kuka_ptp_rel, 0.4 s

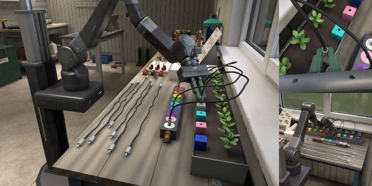R joints 6 50 79 -65 39 102, 718 -224 965, 37 -61 -70, -85 -52 0, 11. Torso joints 453. Base. Camera 678 -957 1278, -24 89 -39, 97 25 -1

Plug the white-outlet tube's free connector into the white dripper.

PTP_REL {A1 0.34, A2 1.68, A3 0.63, A4 -2.77, A5 -1.16, A6 3.21}
GRIP(0.0)
